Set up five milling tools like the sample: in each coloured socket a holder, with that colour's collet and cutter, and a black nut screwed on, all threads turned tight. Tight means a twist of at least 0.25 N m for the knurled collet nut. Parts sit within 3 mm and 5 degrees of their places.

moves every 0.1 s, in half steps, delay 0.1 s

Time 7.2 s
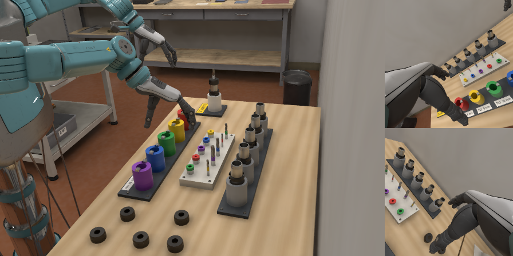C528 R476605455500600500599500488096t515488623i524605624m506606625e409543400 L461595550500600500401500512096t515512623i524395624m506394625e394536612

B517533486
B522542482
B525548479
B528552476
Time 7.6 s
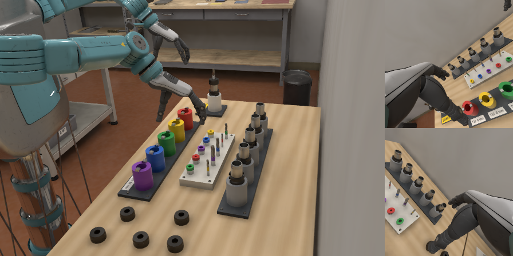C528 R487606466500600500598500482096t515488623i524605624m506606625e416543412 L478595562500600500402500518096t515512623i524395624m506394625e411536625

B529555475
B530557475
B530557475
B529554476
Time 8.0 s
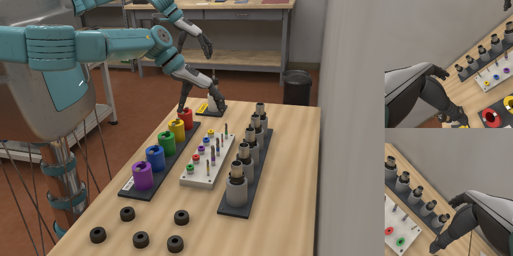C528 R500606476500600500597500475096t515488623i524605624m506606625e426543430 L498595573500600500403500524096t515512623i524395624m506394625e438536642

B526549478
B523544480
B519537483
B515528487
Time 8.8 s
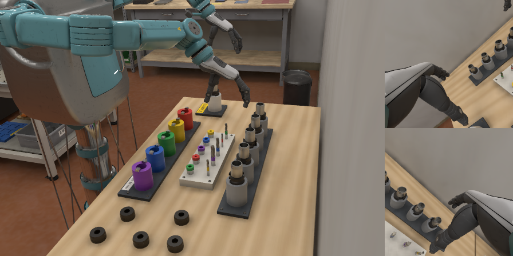C528 R515606487500600500595500468096t515488623i524605624m506606625e438543446 L521595583500600500405500532096t515512623i524395624m506394625e467536657

hold
hold
hold
hold
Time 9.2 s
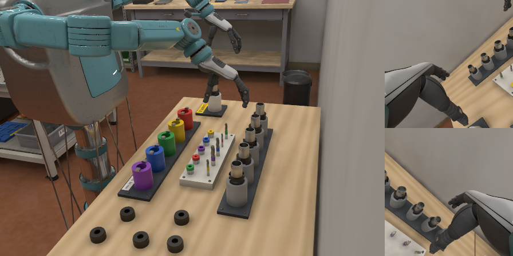C528 R515606487500600500595500468096t515488623i524605624m506606625e438543446 L520595583500600500405500532096t515512623i524395624m506394625e466536657

hold
R501504496500498500500t500503501i500493501m500496500 L502506487500502500500t500497501i500507501m500504500
R502510490t500509501i500487501m500491500 L505512472500504500500t500491501i500512501m500509500
R503516482500496500500t500511501i500486501m500488500 L509522452500506500500t500489501i500514500m500512500
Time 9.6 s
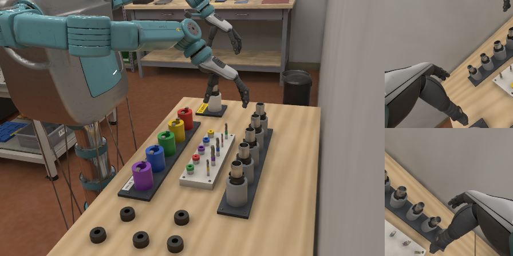C528 R515607485500600500595500469089t515494624i524595626m506600625e437544446 L521597579500600500406500534089t515506624i524404626m506400625e469536655

R503520475500494500500t500511500i500488500m500488500 L512528438501508498500t500489500i500512500m500512500
R504524469500490500500t500511500i500489500m500488500 L515534423501508498500t500489500i500512500m500512500
R505530465501490498500t500512500i500489500m500488500 L514536413500510500500t500488500i500513500m500512500
R506536460501488498500t500513500i500490500m500488500 L516540411498510499500t500487500i500506500m500512500e546508423
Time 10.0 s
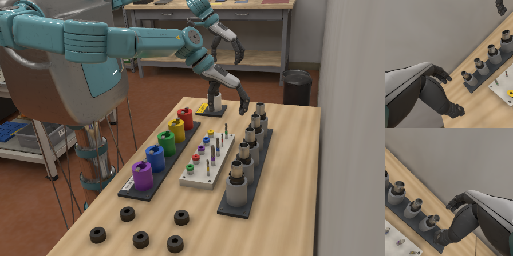C528 R516613479500600500597500476061t515508624i524581626m506585625e435547442 L524604562500600501408499540059t515492624i524420625m506415625e479537642

R505538455500488500500t500511500i500495500m500490500e490512486 L516540411498510499500t500489500i500505500m500510500e542510419
R505538455500486500500t500504500i500497500m500495500e486516485 L516540411498512499500t500496500m500505500e538516417
R506538453500486500500t500503500m500497500 L516540411500512500500t500497500m500503500
R505540455500486500500t500501500i500498500 L516538411498512499500t500499500
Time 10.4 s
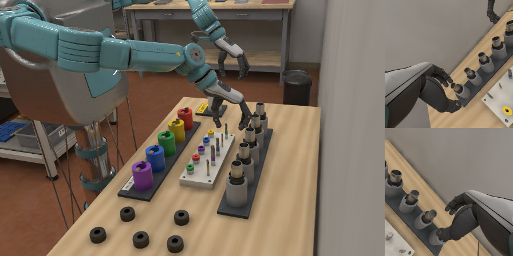C528 R517621469500600500599500486047t515515624i524577626m506578625e432550439 L528613543500600501412499547047t515485624i524423625m506423625e487540624

R505540455500486500500t500506499i500496499m500496499 L516540411498510499500t500493499i500504499m500504499
R506538456501486498500t500501500i500499500m500499500 L516540411498510499500t500499500i500501500m500501500
R506540456501488498500i500501500 L516540411498510499500e507528410
R505540457500488500500 L516538411500512500500
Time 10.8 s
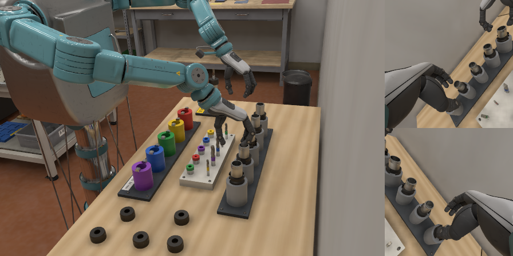C528 R519628461500600500600500494044t515517624i524575625m506576625e430555438 L530620526500600500415500553043t515482624i524424625m506424625e490547605

R505538462500490500500 L517540412501512498500t500501500
R504536469498492499500 L517542412499510497500
R503532478498494499500 L517542417498510499500
R502528487500496500500 L515546430498508499500
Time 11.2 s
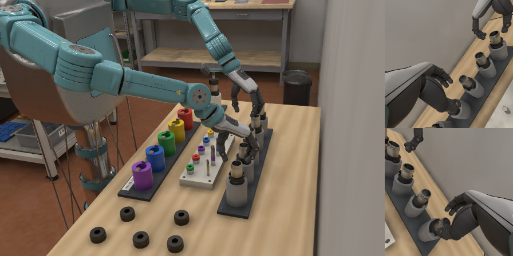C528 R519636454500600500600500501045t515517624i524576625m506576625e430560439 L534629508499600500420499560044t515483624i524424625m506424625e487555585

R501522491 L512550448498506499500
R501518496500498500500 L507546469499504497500
R501510498t500503500i500497500m500497500 L505538489t500497500i500503500m501503500
R500506500t500509500i500491500m500492500 L504524498t500492500i500508500m501508500
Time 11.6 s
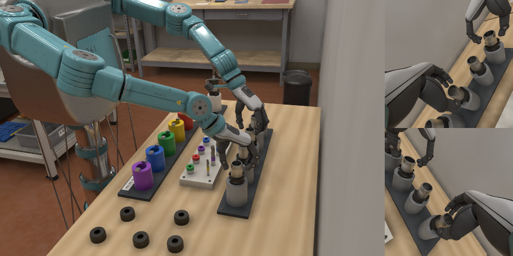C528 R520640453500600500600500503044t515517624i524576625m506576625e430563440 L535639500500600500422500562043t515483624i524424625m506424625e480564573

R499506502t500512500i500488500m500488500 L502514501t500488500i500512500m500512500
Rt500511500i500488500m500488500 L502506501t500489500i500512500m500512500
Rt500502500i500497500m500496500 L502502501500500500500t500490500i500506500m500505500
Rt500507498i499499499m500499498 Lt500496499i499503499m500502499
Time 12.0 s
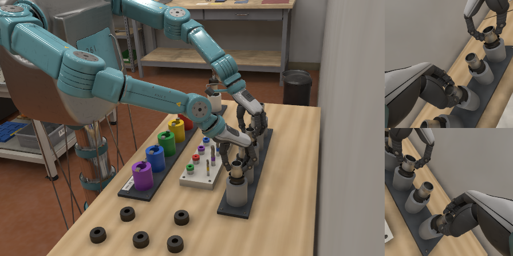C528 R519641453500600500600500502027t515524625i524565626m506566626e430563440 L535640500500600500422500562025t515474625i524434626m507434626e480566572

Rt502519494i498494497m500493496 Lt501484495i498507497m499507496
Rt503530489i498488496m500488494 Lt503473490i498513495m499513494
Lt503471489i498515495m499514494
R501496498t502529490i498485496m499484494 L502498501t503470489i498517495m500515494
R503482499t501521493i499489497m499487495 L500484500
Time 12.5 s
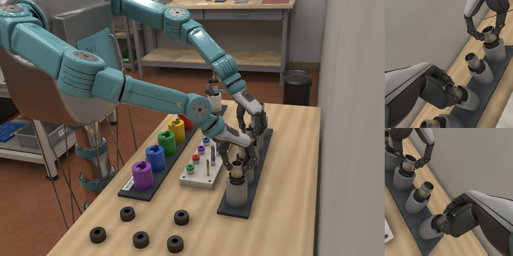C528 R519641453500600500600500502023t516528624i524565625m506567625e430563440 L535641500500600500422500562022t516472624i524434625m506435625e480566572

R503462499t501519494i499490497m500488496e498472489 L500464500
R500434500t501523492i498490496m500487495e495456479 L501434498e522452520
R496412502t501526491i498489496m500486494e490450476 L497412501e526440523
R491414503500496500500t502529489i498487496m499484493e484454474 L491412503500504500500e523442530
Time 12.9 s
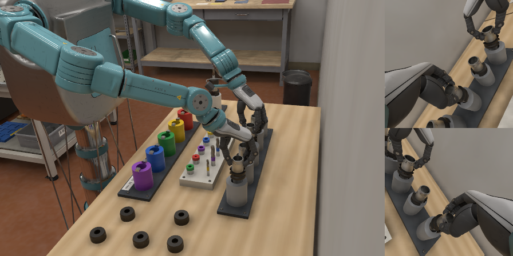C528 R520632453500600500600500502023t516528624i524564625m506566625e429556437 L536632500500600500422500562022t515473624i525435625m507435625e484557576

R480428508500490500500i498487496e479462474 L478426507500510500500e521448536
R451456517500476500500e460474463 L454452517500520500500e523460550
R426474526500462500500t502528489e444482454 L432468524499528502500e522466564
R405488531502452501500e434490452 L416480529501534503500e516474567
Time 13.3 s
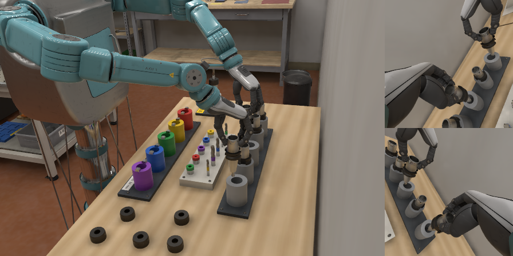C528 R510619456500600500598500519022t515528624i524563625m505567625e421550429 L527618503501600500431500572022t515473624i525435625m507435625e488548587

R396494535502448501500e432496455 L411484530502538501500e510478566
R393498538500446500500e431498462 L409490529500540500500e509484557
R393500538500446500500e437500468 L409494529499540502500e505486549
R393500538502446501500e441504473 L409498532501540503500e501490544
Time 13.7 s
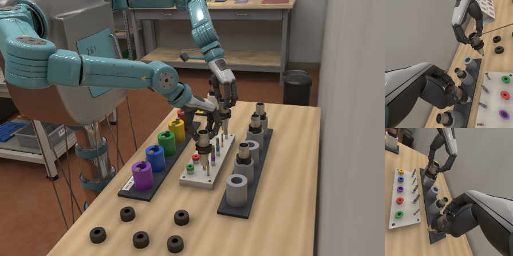C528 R488619463501600500584499554022t515528624i524563625m505567625e406549420 L508616509501600500453500588022t515473624i525435625m507435625e490545600

R394500536501446503500e444504478 L409500532502538501500e500492539
R394500536501446503500e448504483 L409504529500538500500e500496534
R394498536502446501500e451504486 L409508529499540502500e498496530
R399500537502448501500e456504489 L411508530501540503500e498496523
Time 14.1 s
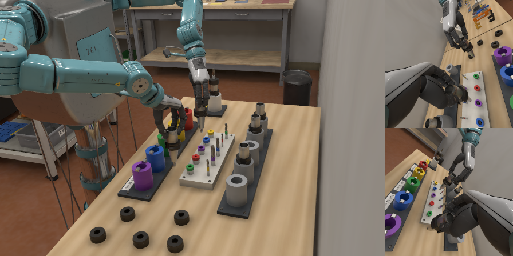C528 R466619470501600500557500582022t515528624i524563625m505567625e395550416 L489617516501600500480501598022t515473624i525435625m507435625e489544607

R408502534502452501500e464504492 L411508530502538501500e499496519
R427504525501462503500e476504496 L415506528502536501500t505470488e499496512
R446506518499474502500e485504497 L420508527502534501500e498498510
R468504512500484500500e491502499 L439504521499528502500e498494503
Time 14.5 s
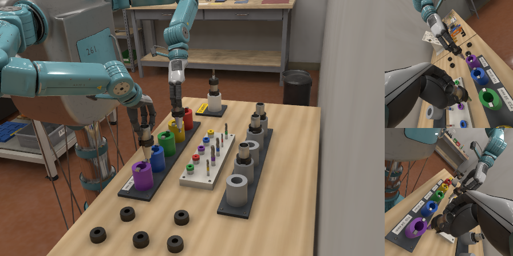C528 R450620476500600500533500595022t515528624i524563625m505567625e388550415 L471619522501600500506500600022t516472624i525435626m507435625e489543611

R483502507502490501500 L455504515499520502500
L472500509500512500500
R499498502 L484500506502506501500
L493498503
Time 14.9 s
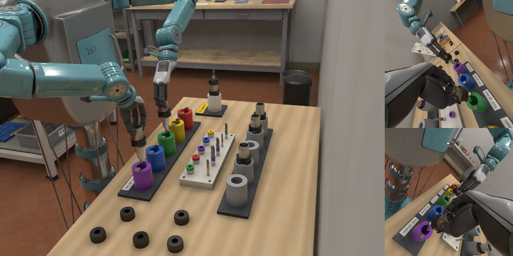C528 R448620477500600500528500596022t515528624i524563625m505567625e388551415 L465620524500600500516500599022t516472624i525435626m507435625e489543611

hold
hold
hold
R494506501 L500508500
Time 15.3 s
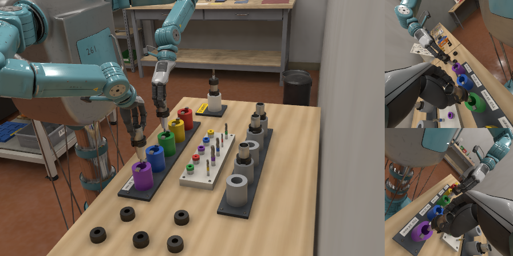C528 R448620477500600500528500596022t515528624i524563625m505567625e388551415 L464620524500600500517500599022t516472624i525435626m507435625e489543611

R492518502 L501522498
R493534500 L500536500
R497544501 L500546500
R498554499 L500554500
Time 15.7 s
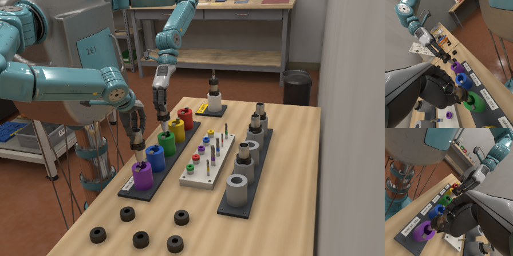C528 R447626477500600500528500596022t515528624i524563625m505567625e389553415 L464626524500600500517500599022t516472624i525435626m507435625e489549610

R501558498 L500556500
R500550500 L500550500
R500538500 L500538500
R498524499 L500522500
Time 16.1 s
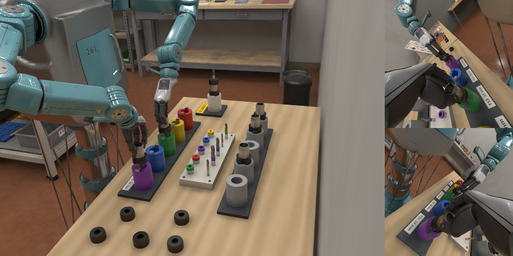C528 R447639476500600501528500596022t515528624i524563625m505567625e391558416 L465639524500600500517500599022t516472624i525435626m507435625e488557609

R500512500 L499512502
R499504502
hold
hold
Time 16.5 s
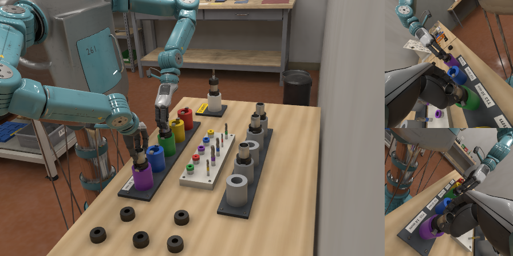C528 R447641477500600501528499596022t515528624i524563625m505567625e391559417 L465640524500600500517500599022t516472624i525435626m507435625e488559609

R498500499t500514496i499494498m500491497 L499504502t501484495i498509497m499508497
Rt500499500i500499500m500499500 Lt500499500i500501500m500501500
R500500500i500501500m500501500 Lt500501500i500499500m500499500
Rt500499500i500502500m500502500 Lt500501500i500498500m500498500
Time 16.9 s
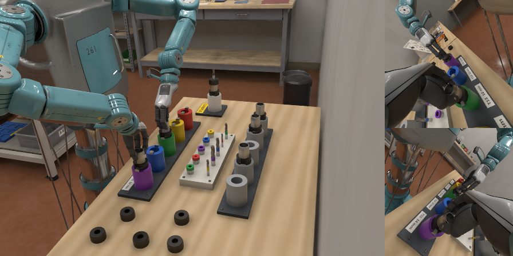C528 R447641477500600501528499596025t515526624i525564625m505568626e391559417 L464640524500600500517500599025t516474624i525434626m507434626e488559609

Rt500499500i500502500m500502500 Lt501501500i500498500m500498500
Rt500498500i500503500m500503500 Lt501502500i500497500m500497500
Rt500492500i500510500m500508500 L500500500t500508500i499492500m500492500
Ri499509500m501507500 Lm500490500
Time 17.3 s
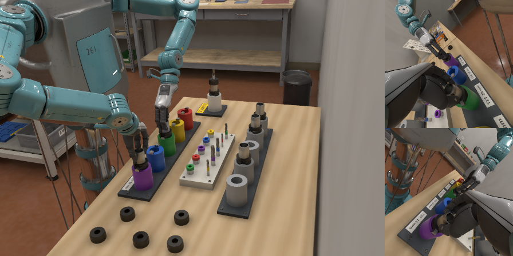C528 R447641477500600500528500596032t515523624i525569625m505572626e391559417 L464641524500600500517500599032t516477624i525429626m507430626e488559609

Rt500495500m501504499 Lt499505500m500494500
Lm500499500
hold
hold
hold
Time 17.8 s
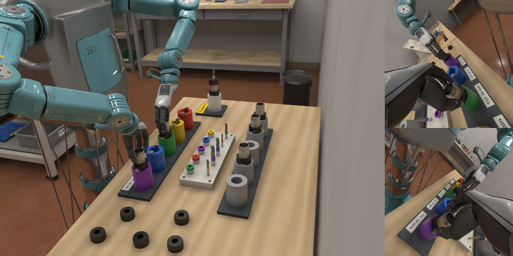C528 R447641477500600500528500596042t515518624i524575625m506576625e391559417 L464641524500600500517500599042t516482624i524424626m507425626e488559609

R500496500 L500496500
R500488500t500499500i500502500m500501500e501488498 L500488500t500501500i500499500m500499500
R500474500 L500474500
R510464500500504500500 L510464500500498500500
R530460499500514500500t500499500 L527460499500494500500
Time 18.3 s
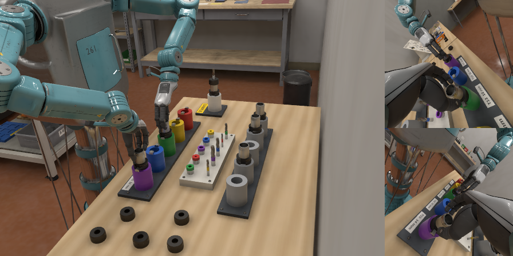C528 R448636476500600500529500596044t515518624i524577625m506577625e391557416 L465636524500600500516500599044t516483624i524423626m507424626e488555609

R559468499500526500500 L552466499500488500500e505454506
R585480501499538502500 L579478499500482500500e504460505
R602490500500546500500 L599490498500478500500
R608496499500548500500e561498521 L606496498500476500500
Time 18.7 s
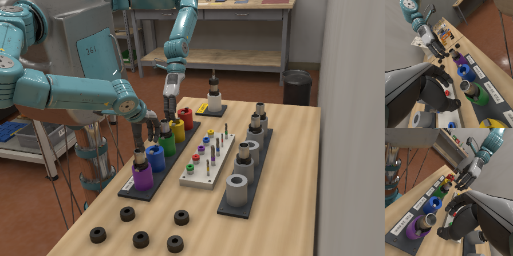C528 R461631476499600500549500587045t515517624i524577625m506577625e399555418 L477631524500600500506500600044t516483624i524423626m507424626e489548610

R609496498500550500500e568492525 L608498499500476500500
R609496498501550498500 L606498498500476500500
R609498498499550497500 L606498498500476500500
R609498500498550499500 L608498499500476500500
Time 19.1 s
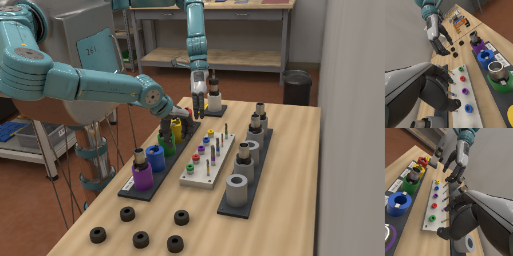C528 R484630476499600501576500565045t515517624i524577625m506577625e413555424 L500630524499600500489500599044t516483624i524423626m507424626e489547609

R609496500498550499500 L608498499500474500500
R609498498498550499500 L607500501501474498500e499520477
R607498497498548499500 L605500500499476497500e500518466
R604498497499548497500 L604498497499476497500e496528463
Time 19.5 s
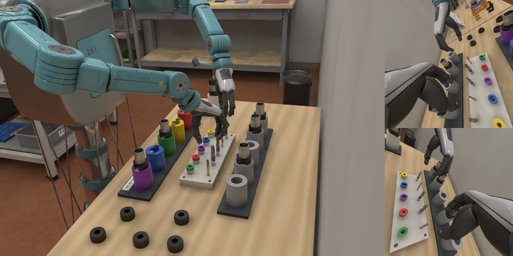C528 R510630476499600500596501529045t515517624i524577625m506577625e427557436 L526630524499600500469500595044t516483624i524423626m507424626e489552604

R593500499499542497500 L592500498499478497500e497532459
R573502500498534499500 L574502498501482498500e494526457
R550512498498524499500 L552510499501488498500e493522461
R526532498498512499500 L527528499e490526469
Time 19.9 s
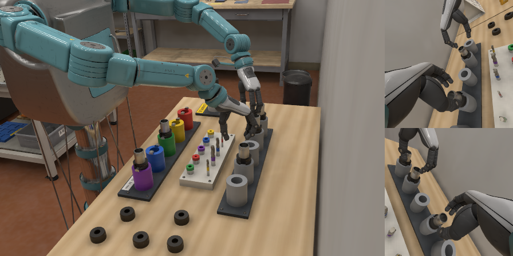C528 R525629476499600501600501506045t515517624i524577625m506577625e437560449 L541630523499600500457499590044t516483624i524423626m507424626e488558596

R508544498498504499500 L510540500
R503546499 L504542498498498499500
R500540500t500506500i500495500m500495500 L501536498t500494500i500507500m500506500
R500526500t500511500i500489500m500490500 L502524501t500488500i499513500m500512500
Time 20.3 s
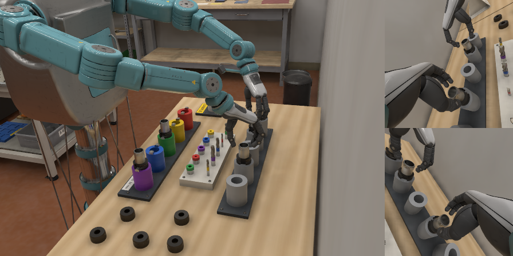C528 R527638476500600500600500503045t515517624i524577625m506577625e439565453 L543638523499600500456500590044t516483624i524424626m507424626e486565591

R500512500t500512500i500488500m500489500 L500512500t500488500i499514500m500513500
Rt500511500i500488500m500489500 Lt500489500i500507500m500512500
Rt500502500i500499500m500499500 Lt500500499i500502499m500502499
Rt501514496i499496498m500495497 Lt501488496i499507497m499506496
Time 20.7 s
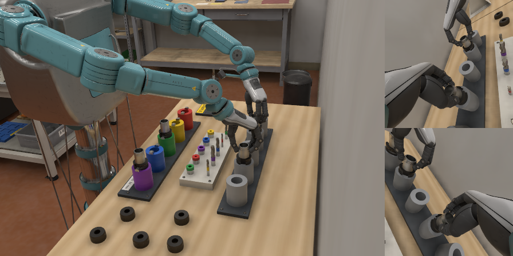C528 R527640476500600500600500503025t515526625i524566626m506567626e439566454 L543640523500600500455500590025t515475625i524435626m507434627e485566591

Rt503525491i498491496m500490495 Lt502476492i498512496m499511494
Rt503528489i498488496m500487495 Lt503469488i498516494m499515493
Rt503526490i498486496m499486495 Li498515495
R501490498t502519493i499489497m499488496 L500490500i497516495m499515494
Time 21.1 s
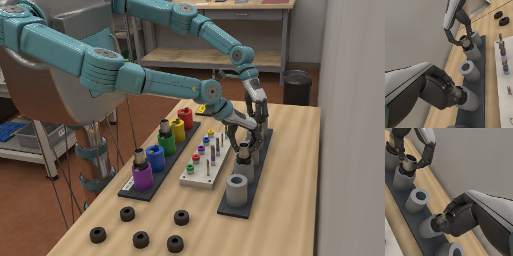C528 R527641476500600500600500503023t515529624i524566625m506567625e439566454 L543641524500600500455500590022t515472624i525436625m506434625e485566591

R501474498t501519494 L500474500
R502448501t501521493 L503448499
R501422503t502525491i498488496m500487495e499452477 L500422500
R496412502t502527490i497486496m500486495 L494412501
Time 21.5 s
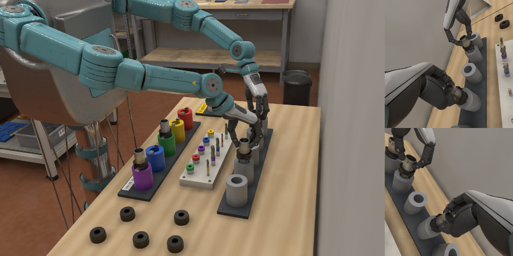C528 R527632476500600500600500503023t515528624i524565625m505567625e438561450 L543632524500600500455500589022t515472624i524435626m505434625e488559595

R488420504t503529489m500485494 L488420504500498500500e514434529
R466440510500502500500 L469440510500492500500
R436462522 L439462521500484500500
R415482531502502501500 L413482530502480501500e499424558
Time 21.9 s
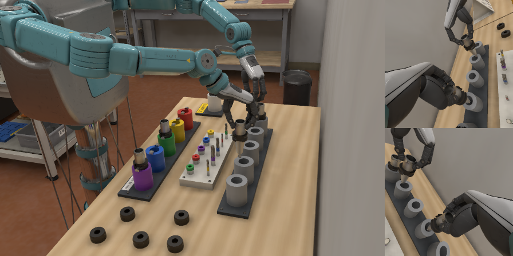C528 R518619479500600500600500502023t515529624i524565625m506566625e434553442 L534619527501600500449500586022t515472624i524435626m505434625e490544604

R407492533502504501500 L403492535501478503500e495452560
R404496533 L400498532501476503500e494476554
R400498535499504502500 L398498534499476502500e493498551
R396500537e469502471 L396498535500474500500e492510550
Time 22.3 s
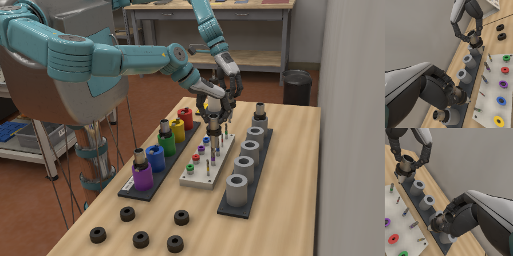C528 R497619486500600500600500499023t515529624i524565625m506566625e426552433 L513619534500600501435500576022t515472624i524435626m505434626e488538616

R394498536e472502478 L396494535500474500500e493516541
R394498536502502501500e474506482 L394494533500474500500e495516528
R394502536501504503500e480512486 L394498533499474502500e496520517
R397502536501504503500e487514494 L398500534499476502500e499522504
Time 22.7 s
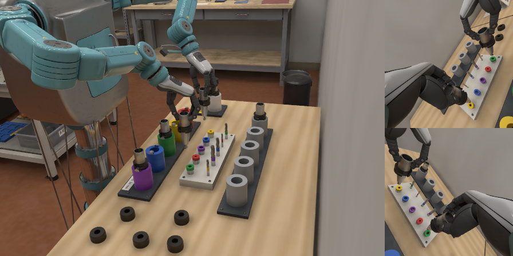C528 R478619493500600500600500497023t515529624i524565625m506566625e420554429 L494619540500600500423500564022t515472624i524435626m505434626e487542623

R403500535499504502500e494516498 L404500533502476501500e503524492
R413502530e498520503 L413502530502478501500e505526482
R432506524t502528489i498485495e501518506 L434504522502484501500e506522477
R455506515e504514505 L455508515502490501500e503516482
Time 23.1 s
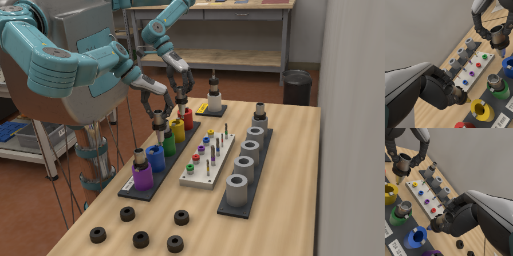C528 R459619499500600500600500495023t515529624i524565625m506566625e419558429 L475619547500600500414500551022t516472624i524435626m505434626e487547621

R476504510e504508505 L474504509502494501500t502472490i498517494m501516493
R487500505500502500500e503504502 L485500504
R493498503e502502501
Re502500501 L497498501
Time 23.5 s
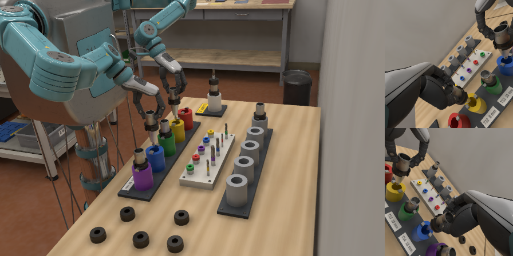C528 R456620500500600500600500494023t515529624i524565625m506566625e420560430 L472620547500600500413500549022t515473624i525436625m507435625e488549619

hold
hold
R500510500 L498510499
R500522500 L498524499
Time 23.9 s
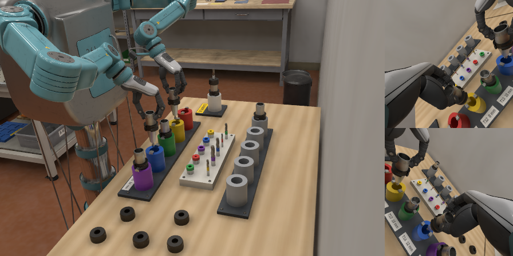C528 R456621500500600500600500494023t515529624i524565625m506566625e420560430 L472621547500600500413500549022t515473624i525436625m507435625e488550619

R498536499 L497536501
R500544500 L500544500
R499556502e495528507 L499554502e496534492
R499558502e494528508 L499558502e495534489
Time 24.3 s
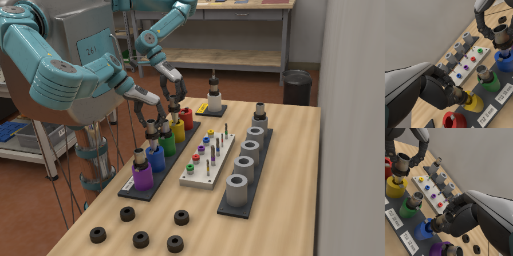C528 R456633500500600500600500494023t515529624i524565625m506566625e419566431 L472633547500600500413499549022t515473624i525437625m507435625e487556618

R498550499e494526505 L499552502e493532493
R498540499e495520504 L499540502e496526495
R500524500 L500524500
R498514499 L500512500t504470489i496516494m499515493
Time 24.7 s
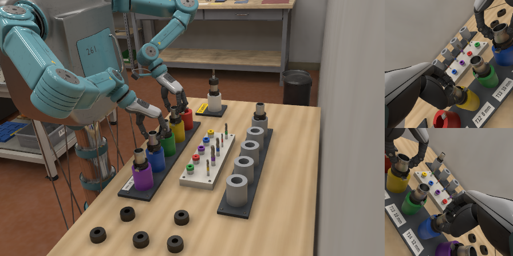C528 R456640500500600500600500494022t515529624i524565625m506566625e418570432 L472641548500600500413500549022t515473624i525437625m507435625e486562616

R500504500
R498502499
hold
hold
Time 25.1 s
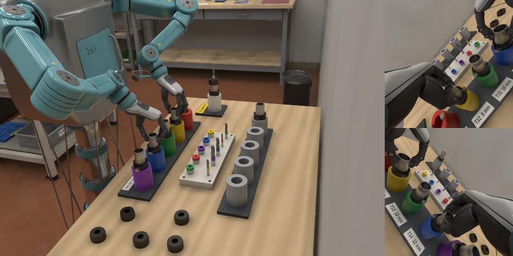C528 R456641500501600500600499494022t515529624i524565625m506566625e418571432 L472641547500600500413500549023t515474624i524436626m506435625e486562616

L499504502t502484496i499508498m500508498
Lt499500500i500501500m500501500
Lt500501500i500499500m500499500
Lt500501500i500498500m500498500
Lt500501500i499498500m500498500
Lt500502500i499498500m500498500
